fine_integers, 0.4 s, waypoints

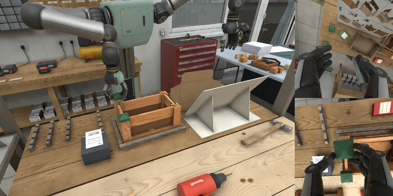R 383 -298 1073, -12 3 -99, 26 96 0, 45, tips 0 -29 145, 23 32 147, 0 34 147, -23 22 145. L 542 383 1230, 0 0 -100, 0 -100 0, 64, tips 0 42 145, 23 -40 147, 0 -40 147, -23 -40 147. Base. Camera 1097 -586 1498, -71 48 -51, 58 81 -4
38303,-29805,107310,-4005,-29925,-272,4486,0,-2905,14454,2303,3245,14689,0,3351,14711,-2303,2206,14517,54168,38320,123041,-31406,-1,35,6375,0,4193,14482,2303,-3952,14683,0,-3952,14683,-2303,-3952,14683,0,0,0

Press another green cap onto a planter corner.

37630,-29679,106575,-4393,-29850,-293,2950,0,-1610,14145,2303,2184,14494,0,2095,14489,-2303,2191,14506,54157,38329,123047,-31413,-3,32,6376,0,4153,14480,2303,-3988,14686,0,-3988,14686,-2303,-3988,14686,0,-2,-1
